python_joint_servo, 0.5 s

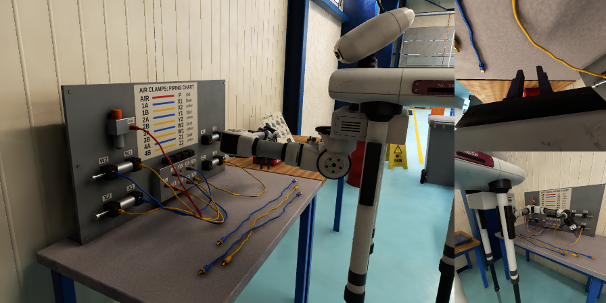R joints -13 95 93 109 -76 -61 -38, 647 -415 965, 23 -44 -87, 89 45 1, 26. Torso joints 676. Base. Camera 63 1070 1443, 46 -85 -24, -88 -48 1
arm.servo_j([-0.220, 1.664, 1.631, 1.901, -1.319, -1.059, -0.667])
arm.gripper.move(0.026)
torso.move(0.676)
base.move(0.000, 0.000, 0.000)

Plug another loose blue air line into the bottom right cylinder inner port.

arm.servo_j([0.010, 1.619, 1.660, 1.849, -1.386, -0.994, -0.405])
torso.move(0.670)
